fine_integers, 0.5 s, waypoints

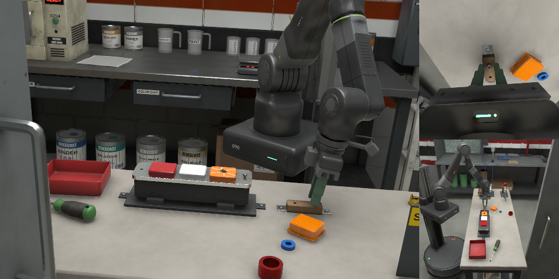R 373 290 37, 8 -12 -99, 83 55 0, 23. Base. Camera 1318 695 546, -75 -56 -36, -62 79 5
37332,28976,3747,14265,26569,-1075,2265,0,0,0

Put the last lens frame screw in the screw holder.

39317,25884,11165,14276,26575,-1020,2265,40,-70,-1
